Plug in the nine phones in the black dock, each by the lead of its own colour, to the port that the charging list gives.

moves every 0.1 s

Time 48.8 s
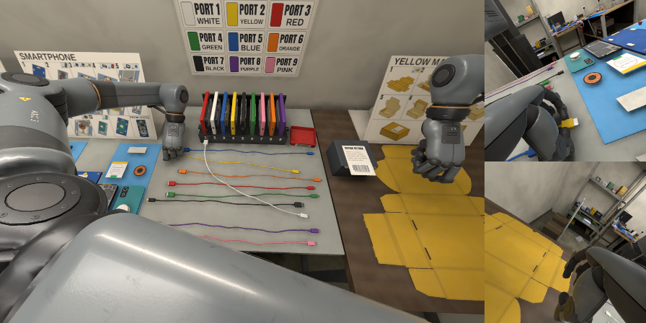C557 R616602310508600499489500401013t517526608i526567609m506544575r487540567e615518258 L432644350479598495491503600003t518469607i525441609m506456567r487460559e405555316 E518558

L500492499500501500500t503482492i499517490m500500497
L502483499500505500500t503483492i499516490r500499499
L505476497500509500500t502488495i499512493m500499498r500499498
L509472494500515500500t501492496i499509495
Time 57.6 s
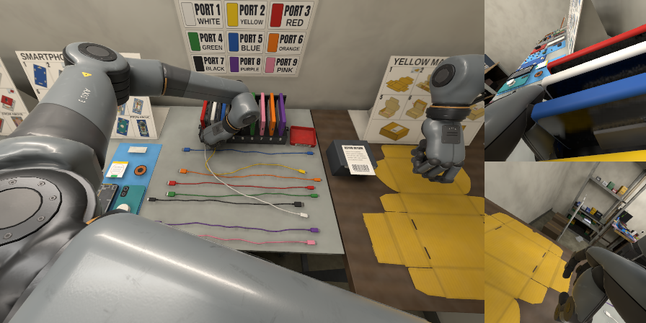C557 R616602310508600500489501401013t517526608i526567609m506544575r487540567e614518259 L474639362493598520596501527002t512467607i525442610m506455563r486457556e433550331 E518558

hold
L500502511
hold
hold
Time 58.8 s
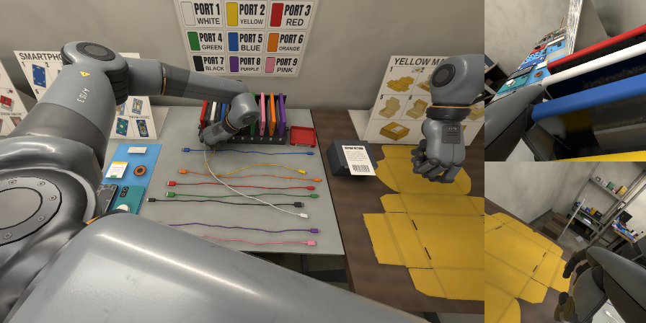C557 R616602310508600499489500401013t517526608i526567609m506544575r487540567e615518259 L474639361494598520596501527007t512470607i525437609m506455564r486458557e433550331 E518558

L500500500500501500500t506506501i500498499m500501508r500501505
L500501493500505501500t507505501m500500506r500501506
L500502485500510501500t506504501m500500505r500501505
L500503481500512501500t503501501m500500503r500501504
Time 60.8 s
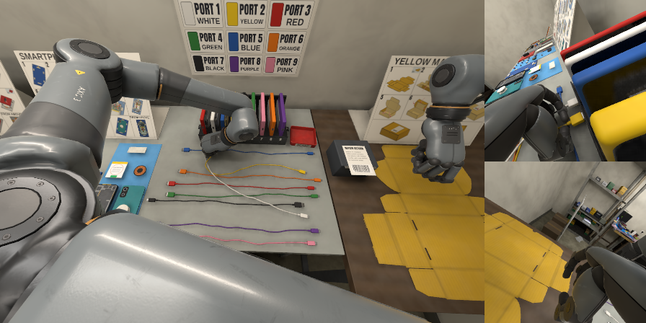C557 R616602310508600499489500401013t517526608i526567609m506544575r487540567e614518258 L474641353496598522600502508000t517465608i525446609m506456575r487460566e431549330 E518558

Lt500496500i500504500
Lt500496500i499505500
L500500502t500495500i499505499
L500500504t500495499i500502499
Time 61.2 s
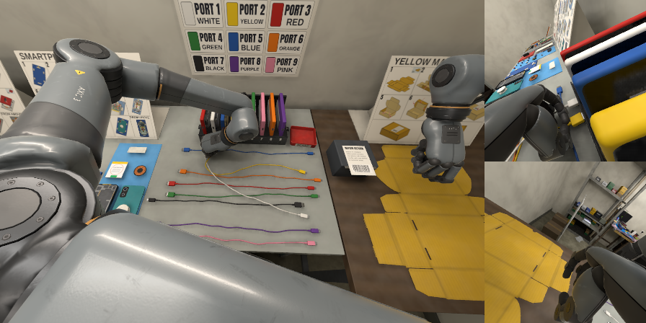C557 R616602310508600499489500401013t517526608i526567609m506544575r487540567e614518258 L474641354496598522600502508000t517463609i524449610m506456575r487460566e431549330 E518558

L501500505t501497498i500503498
L501500507t501494496i500506496m500500498r500500498
L500500508t501491495i499509494m500500497r500500497
L500500509i499509494m500500497
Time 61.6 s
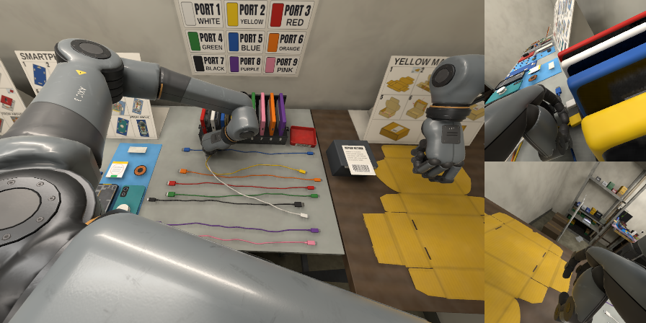C557 R616602310508600499489500401013t517526608i526567609m506544575r487540567e614518259 L474641355496598521600502509000t517462608i524449609m506456573r487460565e431549330 E518558

L500500509m500500497r500500497
L501500510m500500497r500500497
Lm500500497
R501501502 L502500510m500500497r500500497
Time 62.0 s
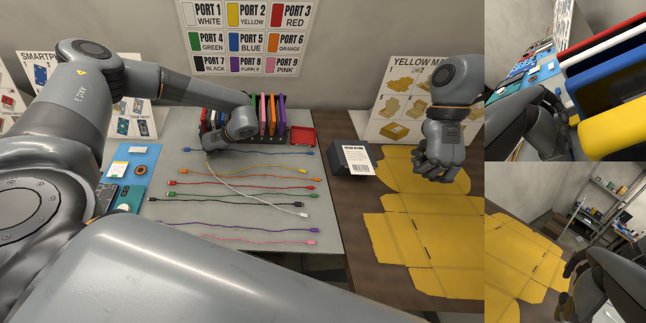C557 R616601310508600500489501401013t517526608i526567609m506544575r487540567e615518259 L474641356496598521600502509000t517461608i524449609m506456569r487460561e432549331 E518558

Lm500500497
Lm500500497r500499497
L502500509
L501500505500500500500t501496497i500504497m500500501r500500501
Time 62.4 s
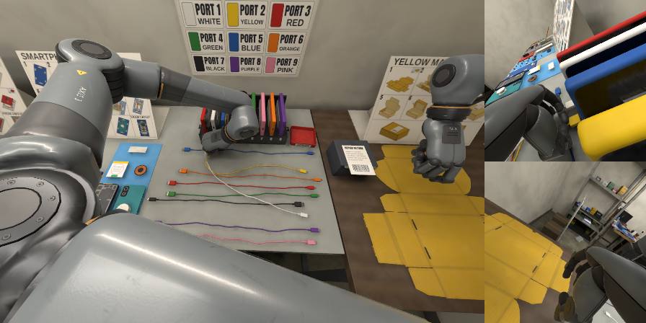C557 R616601310509600500489501401013t517526608i526567609m506544575r487540567e615518259 L474641356496598521600502509000t517461608i524449609m506456566r487459558e432549331 E518558

L500500501t501504499i501494499m500500506r500501505
L500501500t500510499i501488500m500499507r500502507
R500501501 L500500500t500501500i500496500m500500506r500500506
L499498498t500504500i501494501m500500504r500500504
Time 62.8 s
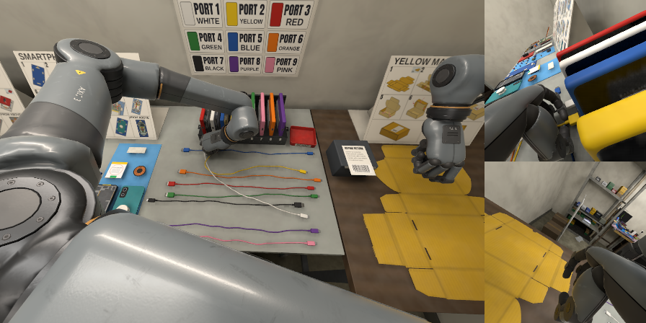C557 R616602309508600499489500401013t517526608i526567609m506544575r487540567e614518258 L474641355496598521600502509002t517467607i525441608m506456572r487460565e431549330 E518558

L499495497t500505500i501492500
L499491493499499500500i501493500r500500501
L500488489499498500500i500497500
L499487486500493500500
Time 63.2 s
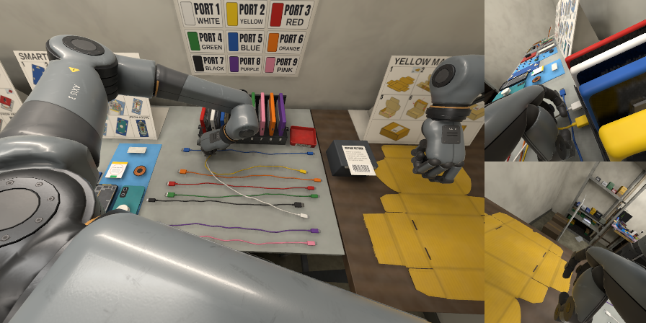C557 R616602309508600499489500401013t517526608i526567609m506544575r487540567e615518258 L474637352496598521599502510010t517472607i526434609m506456575r487460567e430547329 E518558

L498488484500487501500
L497489483500481501500
L497490482500478500500
L495490482499477500500e495498499
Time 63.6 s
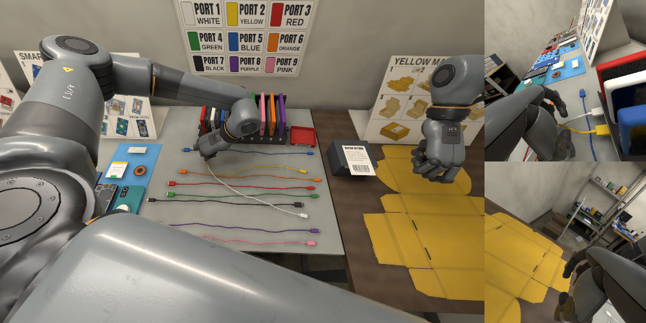C557 R616602309508600499489500401013t517526608i526567609m506544575r487540567e614518258 L472632345490598519594503535010t517472607i526435609m506456575r487460567e428547329 E518558

Re500501499 L493491483499477500500e495491498
L491492484500476500500e492492497
L489494484500476500500
L487497485499476500500
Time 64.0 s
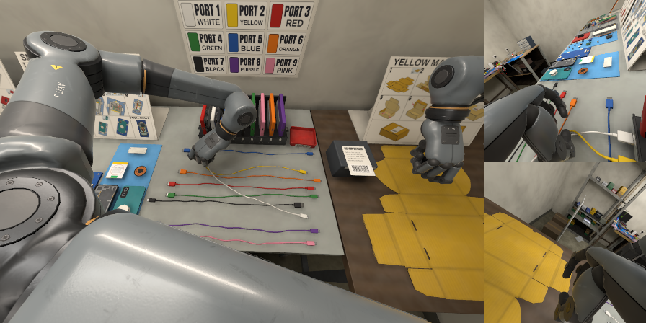C557 R616603310508600499489500401013t517526608i526567609m506544575r487540567e614518259 L468629337484598514575503566010t517472607i526435609m506456575r487460567e424545327 E518558

L485498486499477500500
L484498487500477500500
L484499487500476500500
L484499487499476500500
